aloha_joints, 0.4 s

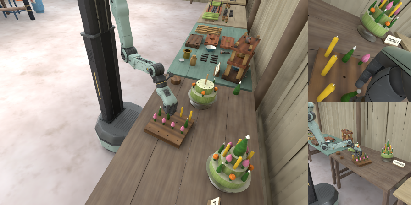R joints 29 12 93 -1 -68 2, 597 -266 100, 0 0 -100, 86 -51 0, 10, tips 19 36 149, 21 77 151, 8 53 89, -13 48 80. Torso joints 713. Base. Camera 864 -994 847, -34 67 -66, 88 47 2
[0.504, 0.203, 1.632, -0.016, -1.191, 0.027, 0.09, 0.019, 0.036, 0.149, 0.021, 0.077, 0.151, 0.008, 0.053, 0.089, -0.013, 0.048, 0.080, 0.713, 0.000, 0.000, 0.000]

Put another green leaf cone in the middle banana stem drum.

[0.503, 0.197, 1.609, -0.017, -1.159, 0.028, 0.00, 0.019, 0.045, 0.149, 0.022, 0.065, 0.151, 0.008, 0.053, 0.089, -0.013, 0.048, 0.080, 0.713, 0.000, 0.000, 0.000]
